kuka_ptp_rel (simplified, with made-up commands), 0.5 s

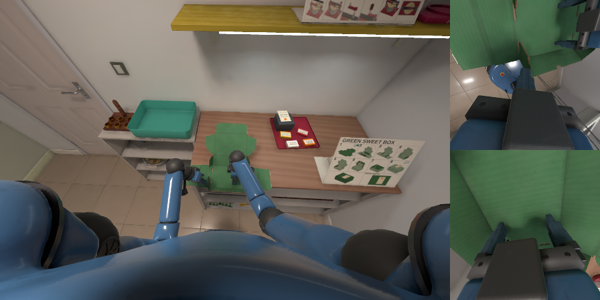R joints -24 14 75 0 -89 -65, 478 -35 875, 0 0 -100, 100 0 0, 85. L joints 3 -8 111 26 -99 -14, 398 137 956, 7 -43 -90, -29 -87 40, 0. Torso joints 821. Base. Camera 98 3 1735, 55 3 -83, 5 -100 0

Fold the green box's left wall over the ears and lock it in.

R: GRIP(85.2)
L: PTP_REL {A1 24.42, A2 0.73, A3 -19.25, A4 12.17, A5 2.52, A6 -18.82}
L: GRIP(0.3)
